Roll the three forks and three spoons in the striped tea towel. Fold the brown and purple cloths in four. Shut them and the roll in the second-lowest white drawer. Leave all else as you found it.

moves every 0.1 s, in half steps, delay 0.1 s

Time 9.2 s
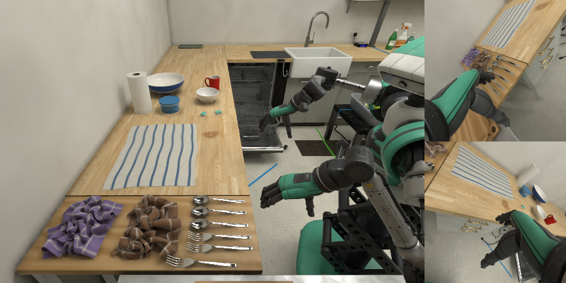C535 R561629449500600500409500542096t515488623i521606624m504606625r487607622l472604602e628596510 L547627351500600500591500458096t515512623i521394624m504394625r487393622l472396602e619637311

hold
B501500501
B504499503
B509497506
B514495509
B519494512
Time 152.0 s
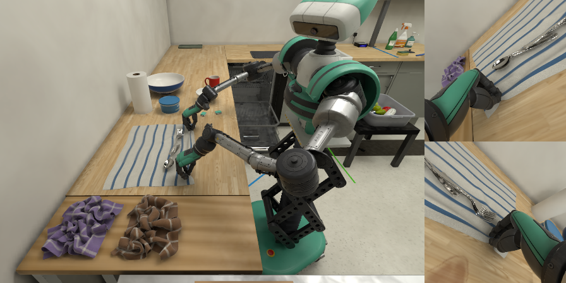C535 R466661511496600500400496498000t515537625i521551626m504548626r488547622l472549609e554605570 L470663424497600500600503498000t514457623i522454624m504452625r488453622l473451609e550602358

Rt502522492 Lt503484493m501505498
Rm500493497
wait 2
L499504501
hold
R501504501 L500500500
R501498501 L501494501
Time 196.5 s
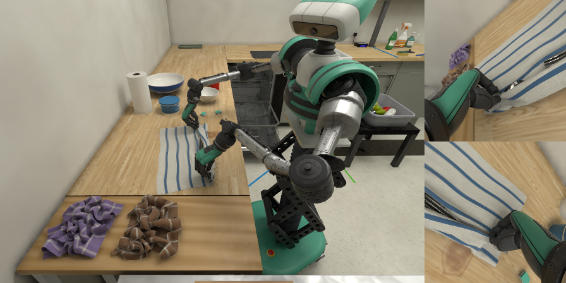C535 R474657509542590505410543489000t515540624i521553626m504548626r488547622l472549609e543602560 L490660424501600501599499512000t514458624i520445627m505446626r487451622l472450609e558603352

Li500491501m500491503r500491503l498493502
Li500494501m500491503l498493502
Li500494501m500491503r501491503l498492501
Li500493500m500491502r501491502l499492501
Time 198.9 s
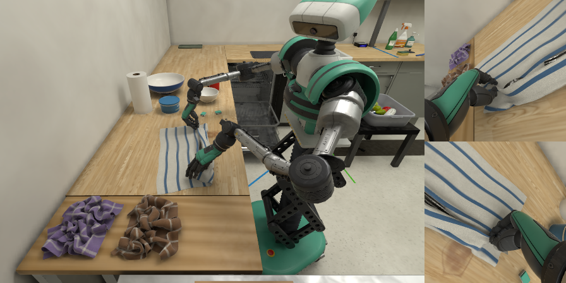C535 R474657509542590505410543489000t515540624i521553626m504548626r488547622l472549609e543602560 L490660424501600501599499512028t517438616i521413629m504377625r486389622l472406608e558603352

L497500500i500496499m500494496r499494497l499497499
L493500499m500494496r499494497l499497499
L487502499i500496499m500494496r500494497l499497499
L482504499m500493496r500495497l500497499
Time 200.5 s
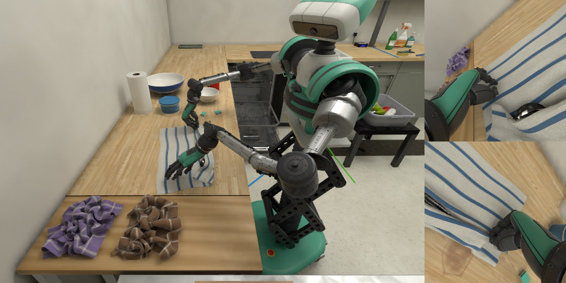C535 R474657509542590505410543489000t515540624i521553626m504548626r488547622l472549609e543602560 L473661423501600501599499512036t517438616i521414629m504361614r484366608l468389598e551605358

L476498497l499497498
L481498497l499497498
L489498498l499497498
L494500500l499497498
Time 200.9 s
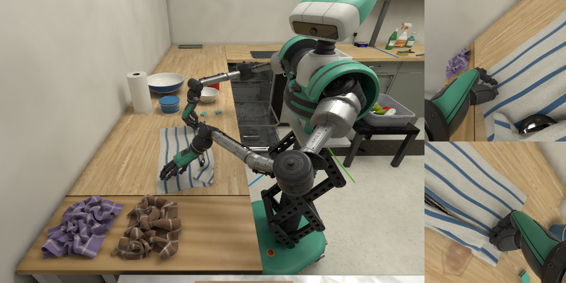C535 R474657509542590505410543489000t515540624i521553626m504548626r488547622l472549609e543602560 L468661422501600501599499512036t517438616i521414629m504361614r484366608l467386595e549605360

Ll499497498
Ll499497498
Ll499497498
Ll499498498
Ll499498498
Ll500499500
hold
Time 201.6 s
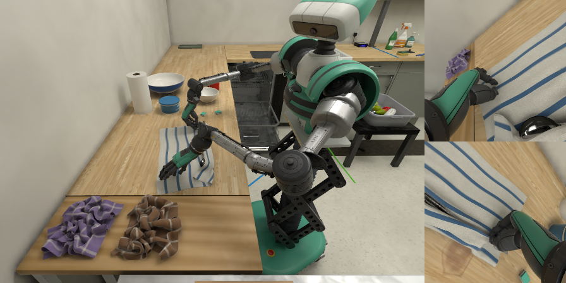C535 R474657509542590505410543489000t515540624i521553626m504548626r488547622l472549609e543602560 L468661422500600501599499512036t517438616i521414629m504361614r484366608l465382591e549605360

hold
hold
hold
hold
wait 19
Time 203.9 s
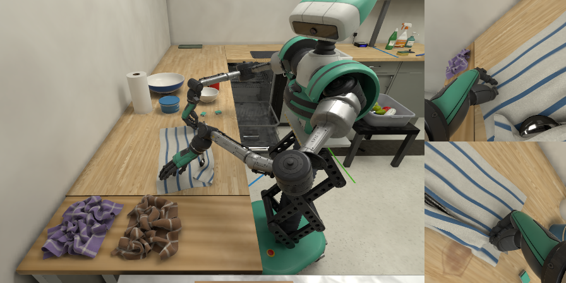C535 R474657509542590505410543489000t515540624i521553626m504548626r488547622l472549609e543602560 L468661422500600501599499512036t517438616i521414629m504361614r484366608l465382591e549605360

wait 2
L501476499t500506503i500489498m500509505r501510507l502503504
L506452500t498540509i500489497m500539512r503534514l507518514
L516442501499500504500i500496497m500543510r503537512l507522515e501476484
L530450506499500507500
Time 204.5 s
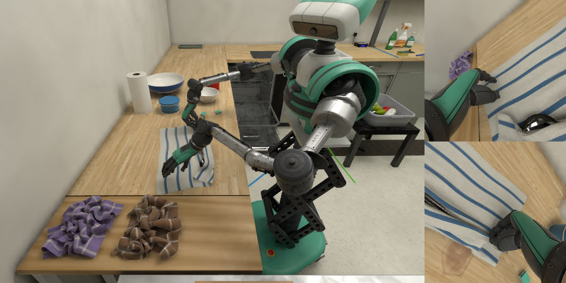C535 R474657509542590505410543489000t515540624i521553626m504548626r488547622l472549609e543602560 L468655422500600501599500513048t516458622i521406628m504385624r486388619l470393600e549604360

L555462518498500511500t499521501i500503498m500512500r501513501l501507504
L576476529496500516500t500515500i500506499m500509500r500511500l501507503
L594488540497500519500t500507499i500510499m500512500r500513500
L600494548497500519500t500497499i500511500m500512500r500512500l501509502
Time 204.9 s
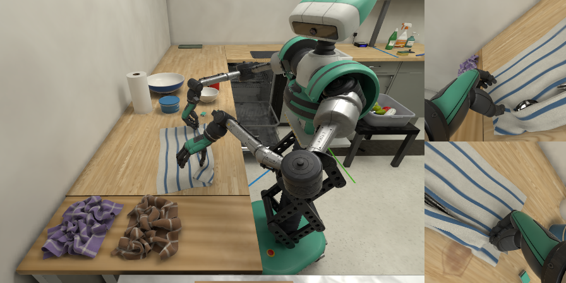C535 R474657509542590505410543489000t515540624i521553626m504548626r488547622l472549609e543602560 L480648426490599499599510513061t515486625i521412626m504409625r487411621l472407608e552601355

L595500550497500519500t500491500i500511500m500512500r500512500l500511501e507522507
L587508550497500519500t500497500i500511500m500512500r500510500l500513500
L580516549497500519500t500498500i500505500m500505500r500505500l500511500
L577522549497500519500t500498500i500504500m500505500r500503500l500504500
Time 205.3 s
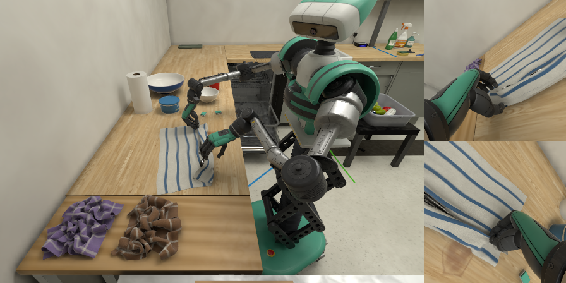C535 R474657509542590505410543489000t515540624i521553626m504548626r488547622l472549609e543602560 L499648436476597497596524512041t515481624i521426625m504425625r487425621l472422609e555606356

L564522543498500514500r500502500l500502500
L545518533499500510500i500503500m500502500l500501500
L523512519500500506500t501487497i500508498m500504499
Lt500499500i501500500m500501500
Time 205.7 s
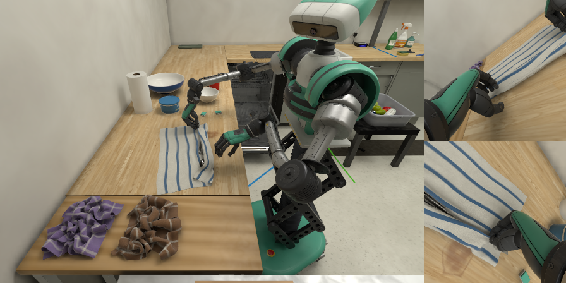C535 R474657509542590505410543489000t515540624i521553626m504548626r488547622l472549609e543602560 L510652444466594496593534512036t515479624i521429625m504427625r487428621l472425609e555615362

Li500498500
hold
hold
Rt501513495i499492497m500498498r500504500l500504500
Rt500501498i500502498m500508499r500506499l499511501
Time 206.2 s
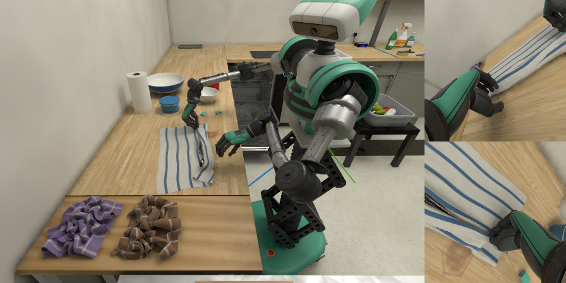C535 R474657509542590505410543489000t515540624i521553626m504548626r488547622l472549609e543602560 L511652444466594496593534512034t515477624i521428625m504429625r487428621l472425609e555616363

Rt500492500i500511500m500516501r500511500l500512500
Rt500490501i500511500m500513500r500508500l500510500
Rt500490502i500508500m500508500r500509500
Rt500496500i500501499r500506500l501504500
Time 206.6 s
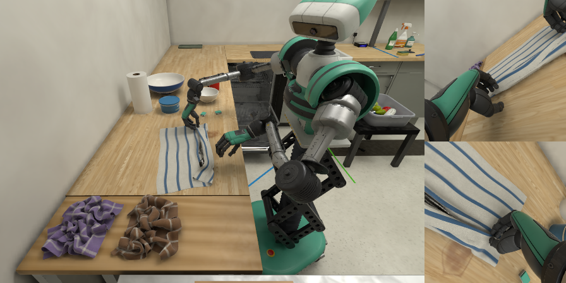C535 R474657509542590505410543489011t515535624i521561626m504561626r488557622l472561610e543602560 L511652444466594496593534512034t515478624i521428625m504429625r487428621l472425609e555616363

Rt500499500
Ri500499500
Rm500499500
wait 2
R497490500500500503500t500495500i500506500m500506500r500506500l500506500 L496496499500500497500t500506500i500494500m500494500r500494500l500495500
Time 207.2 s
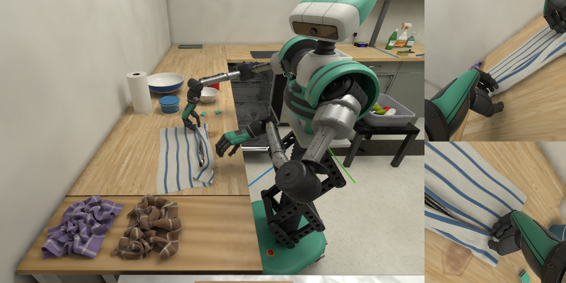C535 R474657509542590505410543489016t515531624i521562625m504562625r487563622l473564610e543602560 L511652444466594496593534512034t515478624i521428625m504429625r487428621l472425609e555616363

R496478502500502506500t500489500i500511500m500512500r500510500l500512500 L491494498500500494500t500512500i500489500m500489500r500489500l500489500
R493468502499502507500t500484500i500516500m500515500r500511500l500516500 L487490496500500492500t500516500i500484500m500484500r500485500l501487500
R492466500499500510500t500482500i500517500m500516500r500514500l500517500 L483490495501500487500t500516500i500485500m500485500r500485500l501489499
R496468499498500511500t500482500i500518500m500518500r500515501l500517498 L480488495501502487500e490480493
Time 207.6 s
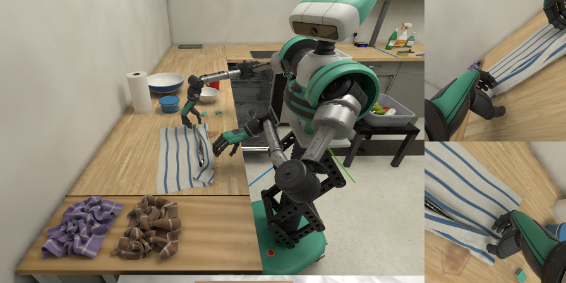C535 R472653510539592505408539489042t515519625i521575625m504575625r487573622l473579610e544601561 L509651444471595496595530512061t515491625i521415625m504415625r487415622l473413610e555615363

R499476499498500514500t500486500i500514500m500514500r500516500l500512498 L481490494502502489500t500505500l500495498e490480493
R503484497498500514500i500508500r500512500 L480492492501500490500
R508488491499500513500 L480496492501500490500
R509488487499500513500 L478494491501500490500
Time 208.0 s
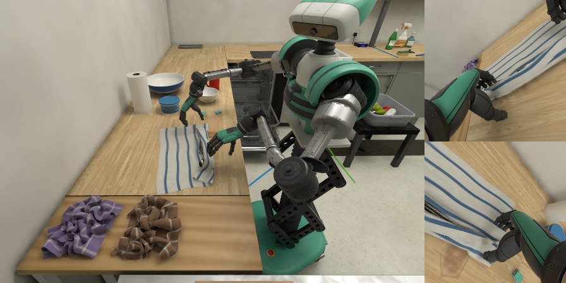C535 R472648509529596504405529489074t515502625i521592625m504591625r487591622l472593608e546600564 L505650442479598497597521512075t515498625i521408625m504408625r487408621l473407608e553612362

R511490483498500514500 L478494491501500490500
R513492480496500513500 L478496491502500491500
R516494480498500511500 L480498492502500491500
R516496480499500513500 L479498494501500493500
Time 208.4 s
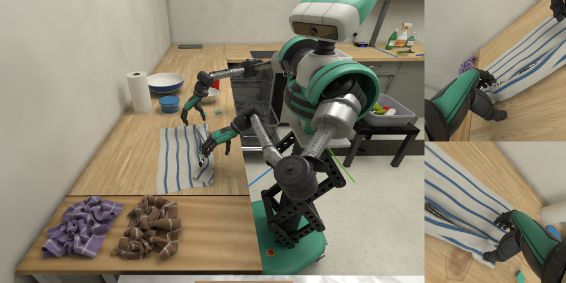C535 R474646505520598502403520488075t515502625i521592626m504591625r487593622l473592608e548601567 L500649440486599498598514512075t515498625i521408625m504408625r487408621l473406607e552610361

R516498480498500514500 L477498495500500492500
R517502478498500514500 L477498495501500490500
R520504478498500514500 L477500495502500489500
R524508474498500511500 L474504495501500490500
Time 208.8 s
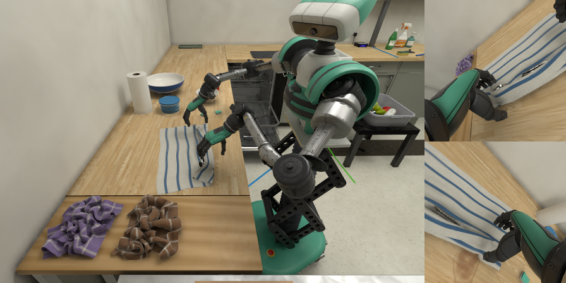C535 R477647501509600501401510488075t515502625i521592626m504591625r487593622l473592608e551602569 L496649439493600499599507512075t515498625i521408625m504408625r487408621l473406607e551608361

R524508474498500511500 L474504495502500491500
R522508476499500510500e507504504 L479504497501500493500
R516506485499500507500 L484502499501500496500
R508502491499500504500 L492500500500500497500
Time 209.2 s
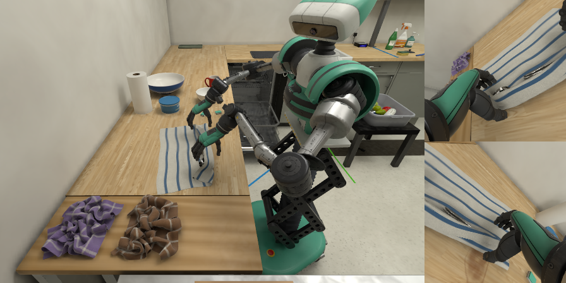C535 R481648496501600500401502488075t515502625i521592626m504591625r487593622l473592608e553604569 L491650439499600499599501512075t515498625i521408625m504408625r487408621l473406607e549608362

hold
hold
hold
R500504500 L501502499
R500508500 L501506499
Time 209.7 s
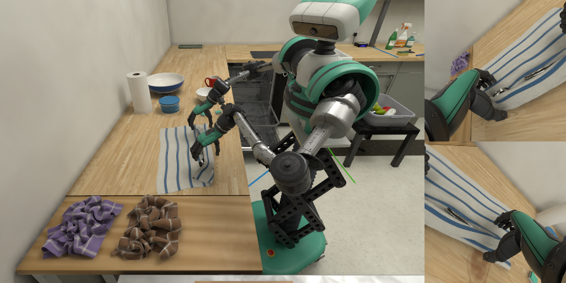C535 R482649495500600500401500488075t515502625i521592626m504591625r487593622l473592608e553604570 L491650439500600499599500512075t515498625i521408625m504408625r487408621l473406607e549608363

R503510500 L500510500
R503510500500500503500 L500512500
R501512499 L500512500
R501512499 L499510499501500501500
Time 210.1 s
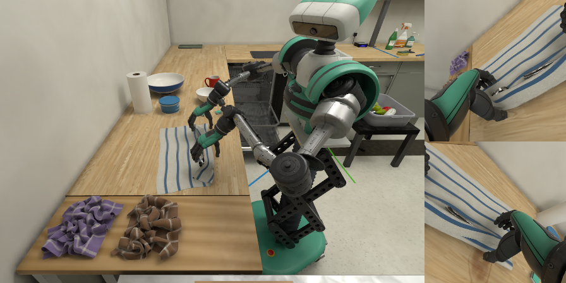C535 R482651495499600500401499488075t515502625i521592626m504591625r487593622l473592608e554605570 L491652439500600499599500512075t515498625i521408625m504408625r487408621l473406607e549608363

R501510499 L499510499
R500510500 L499512499
R500512500 L500512500499500501500
R501512499 L500512500
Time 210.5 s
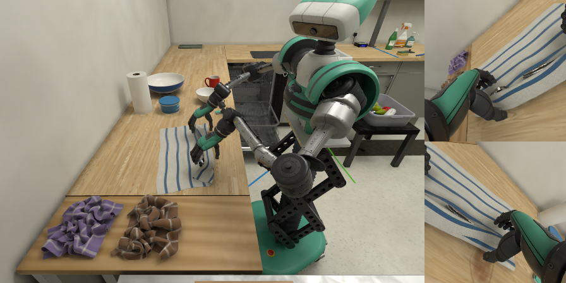C535 R482653495499600500401499488075t515502625i521592626m504591625r487593622l473592608e554606569 L490655438499600500599501512075t515498625i521408625m504408625r487408621l473406607e550609362

R501512499 L500510500
R501512499 L500510500
R501512499500500503500 L499512501501498501500
R501510499 L499512499e499498499
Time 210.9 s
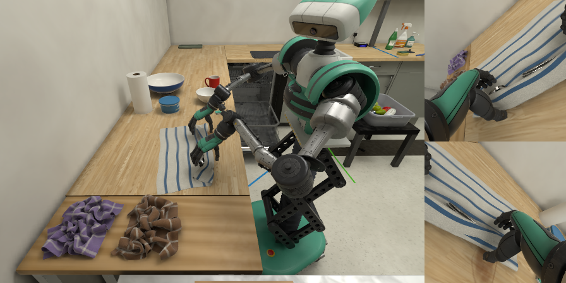C535 R482656494499600500401499488075t515502625i521592626m504591625r487593622l473592608e555607569 L490657439499600500599501512075t515498625i521408625m504408625r487408621l473406607e551610363

R501510499 L499512499
R500512500 L499510499499500501500
R500512500 L500510500
R501512499 L500510500
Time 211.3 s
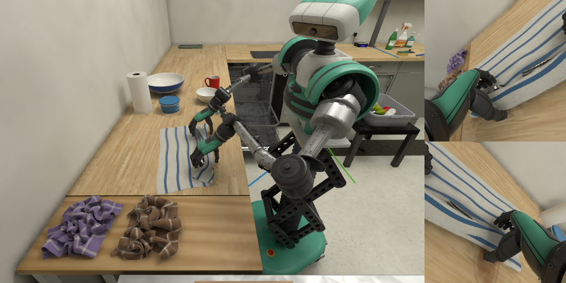C535 R482658494498600500401498488075t515502625i521592626m504591625r487593622l473592608e555608569 L490660438498600499599502513075t515498625i521408625m504408625r487408621l473406607e550610363

R503510497 L500512500
R501508499499498501500 L500508500
L500504500
hold
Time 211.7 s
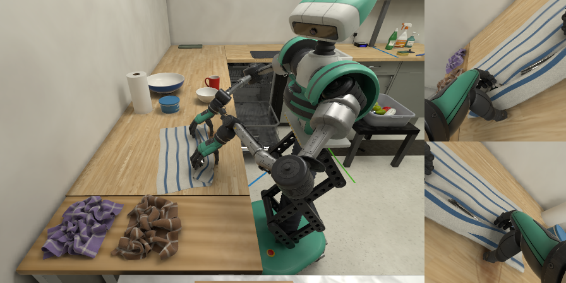C535 R483661494498600499401497487075t515502625i521592626m504591625r487593622l473592608e556609569 L490662438498600499599502513075t515498625i521408625m504408625r487408621l473406607e551611363

hold
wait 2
Rt500505500i500495500m500495500r500496500l500494501 Lt500495500i500506500m500506500r500506500l500511502
Rt500510500i500489500m500489500r500490500l500489501 Lt500490500i500512500m500511500r500512500l500517502
Rt500511500i500488500m500488500r500489500l500488501 Lt500489500i500513500m500512500r500512500l500516501
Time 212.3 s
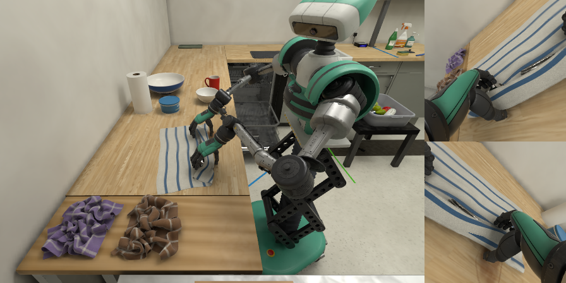C535 R483661494497600499401497487070t515504625i521589626m504589626r487590622l473588610e556609569 L490662438498600499599502513070t515496625i521411625m504411625r487411621l473413609e551611363

Rt500510500i500489500m500488500r500489500 Lt500490500i500512500m500512500r500512500l500512500
Rt500510500i500488500m500488500r500488500l499492499 Lt500490500i500512500m500512500r500512500l500512500
Rt500509500i500488500m500488500r500488500l500491499 Lt500491500i500512500m500512500r500512500l500512500
Rt500510500i500487500m500487500r500487499l500490500 Lt500490500i500512500m500512500r500512500l500505500
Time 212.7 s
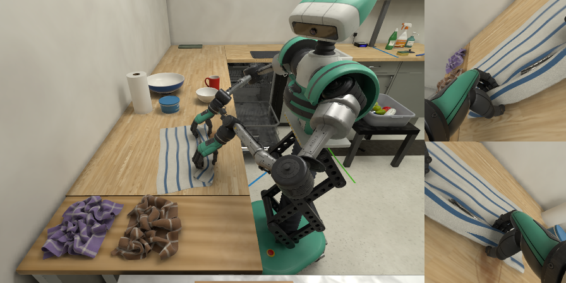C535 R483661494497600499401497487042t515517625i521574626m504573626r487575622l472575609e556609569 L490662438498600499599502513041t515483625i521427625m504427625r487427622l472431609e551611363

Rt500510500i500487500m500487500r500487499l500488500 Lt500489500i500503500r500510500l500504500
Rt500511500i500494500m500494500r500492500l500495500 Lt500497499i500502499m500501499r500505500l500501500
Rt500512499i500494499m500495499r500495500l500494500 Lt500490498i500507498m500504498r500504500l500503500
Rt500505499i500496499m500497499r500493500l500492500 Lt501487497i500510498m500506498r500504500l500503500
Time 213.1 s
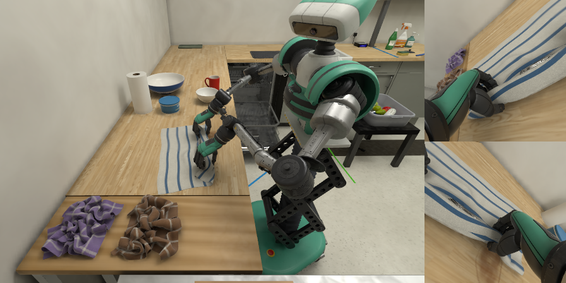C535 R483660494497600499401497487018t515528625i521561626m504561626r487562622l472564609e556609569 L490662438498600499599502513035t515481625i521430626m504432626r487438622l472436609e551611363

Rt500506498i499493499m500495499r500491500l500490500
Rt500504499r500492500l500492500
Lr501502499
Rt500506499r500497500l501497499
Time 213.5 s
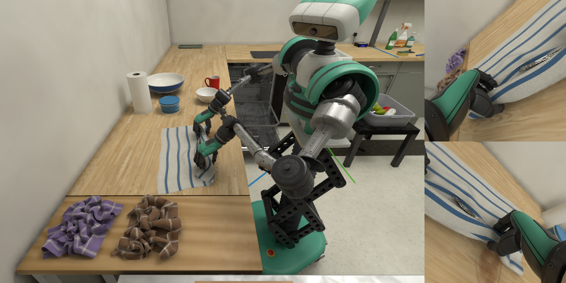C535 R482660494497600499401497487016t516527625i521560626m504556625r487553622l472556610e556609569 L490662438498600499599503513033t515481625i522432626m504433626r487440622l472439609e551611363

Rt500508498i500494498m500499500l501497499
Rr500498500
Rm500499500 Lt500489499i499507499m500504499r500501500
Lt500490499i499506499
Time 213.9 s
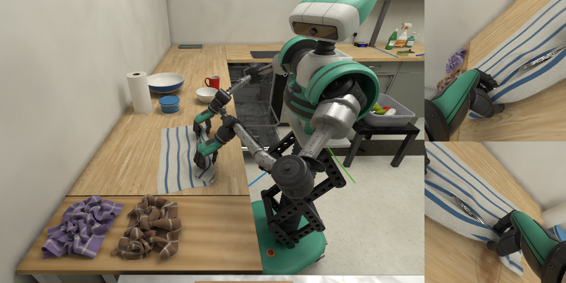C535 R483660494497600500401497487015t516527625i521559626m504555625r487551622l472554609e556609569 L490662438498600499599503513033t516481625i522433626m504433626r488440622l472439609e551611363

Rt499509498
Li500505499m500504499l500501500
Rm500499500 Lt500493499i500504499l500502500
Ri500494499 Lm500504499r500501500
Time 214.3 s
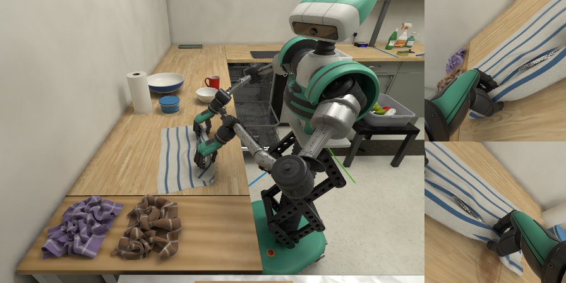C535 R483660494497600500401497487015t516527625i521559626m504555625r487550622l473554609e556609569 L490662438498600499599502513025t515476625i521437625m504435626r488441622l472439609e551611363

hold
Rt499510498i500493498l500498500 Li500504499
Rm500499500r500499500 Lt500492498
Lr500501500
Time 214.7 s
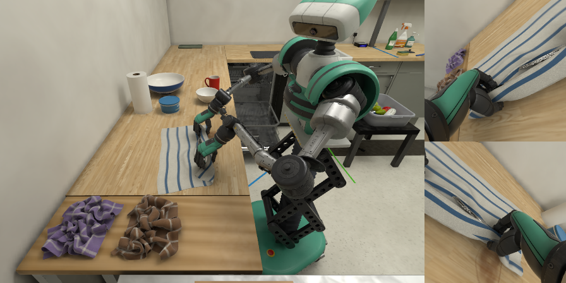C535 R483660494497600499401497487015t516527625i521559626m504554625r487550622l472553609e556609569 L490662438498600499599502513024t515476625i521437625m504436625r488442622l472441609e551611363

L500500500501500501500i500505499m500504499
Rt499509498
Rt499508499i500494499l500498500 Lr500501499
Rt499507499 Lt501492499
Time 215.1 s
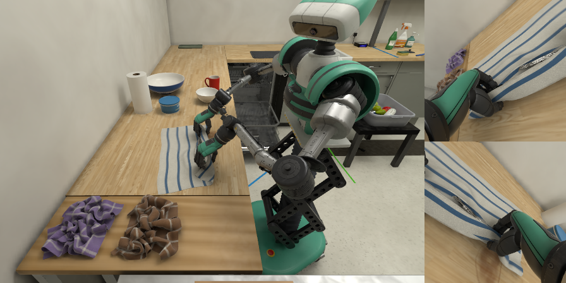C535 R483660494497600500401497487014t516527625i521559626m504553625r487550622l472553610e556609569 L490662438497600500599503513024t515475624i521437625m504436625r488442622l472441609e551611363

hold
Rr500498500l500497499 Lt501491499l500501500
Lm501504499
Lt501490498i499506499
Lm500505499
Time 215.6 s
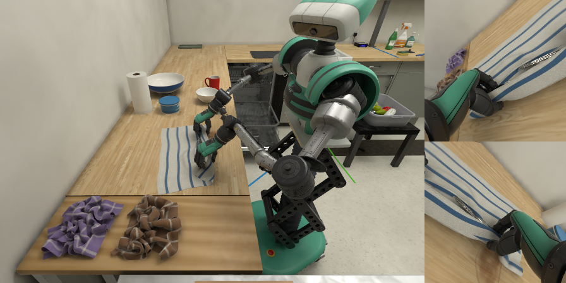C535 R483660494497600500401497487015t516526626i521559627m504553625r487548622l472551610e556609569 L490662438497600500599503513024t515475625i521437626m504436625r488443621l472441609e551611363

Lt501490498m500505499l500501500
Lt501489498i500507498
hold
hold
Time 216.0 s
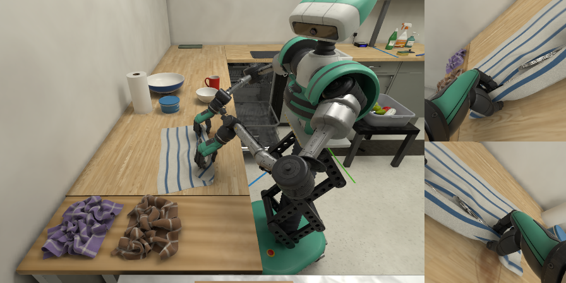C535 R483660494497600500401497487015t516526626i521559627m504553625r487548622l472551609e556609569 L490662438497600500599503513023t515475625i521437626m504437626r488443621l472442609e551611363

hold
Lm500506498l501501500
Li500503499
hold
